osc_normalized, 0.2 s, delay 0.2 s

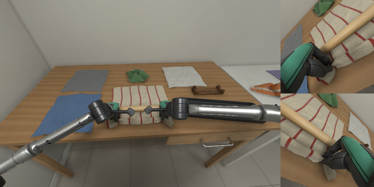R 452 -114 895, 0 -1 -100, 100 3 0, 0, tips 15 39 126, 22 49 125, 8 49 126, -13 47 122, -28 49 109. L 444 122 892, 1 1 -100, -100 -2 -1, 0, tips 15 -38 125, 21 -50 125, 6 -48 126, -12 -47 122, -28 -49 109. Base. Head 0 40. Camera 107 0 1385, 73 0 -68, 0 -100 0

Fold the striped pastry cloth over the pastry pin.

[0.070, -0.001, 0.059, -0.003, 0.047, -0.001, 1.00, 0.000, 0.000, 0.000, 0.000, 0.000, 0.000, 0.000, 0.000, 0.000, 0.000, 0.000, 0.000, 0.000, 0.000, 0.000, 0.062, 0.001, 0.056, -0.001, 0.046, -0.002, 0.99, 0.000, 0.000, 0.000, 0.000, 0.000, 0.000, 0.000, 0.000, 0.000, 0.000, 0.000, 0.000, 0.000, 0.000, 0.000, 0.000, 0.000, 0.000, 0.000, 0.000]
